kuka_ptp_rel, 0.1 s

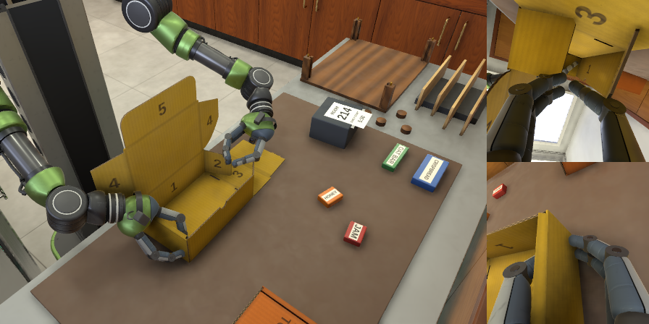R joints -5 2 63 86 -57 22, 560 -43 46, 68 36 -63, 20 -93 -32, 9, tips 0 -14 142, 12 9 143, -12 16 145. L joints 30 -4 69 80 -59 163, 465 187 91, 23 -93 -27, 93 30 -23, 3, tips 0 10 145, 12 -10 146, -12 -11 147. Torso joints 758. Base. Camera 995 -259 733, -54 49 -68, 67 74 0

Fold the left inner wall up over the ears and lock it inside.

R: PTP_REL {A1 0.40, A2 -0.13, A3 -0.34, A4 1.61, A5 -0.33, A6 -1.04}
R: GRIP(0.4)
R: SET_thumb({thumb_x 0.0, thumb_y 1.2, thumb_z -1.4})
R: SET_index({index_x 0.0, index_y -2.1, index_z -1.0})
R: SET_middle({middle_x 0.0, middle_y -2.9, middle_z -0.7})
L: GRIP(5.5)
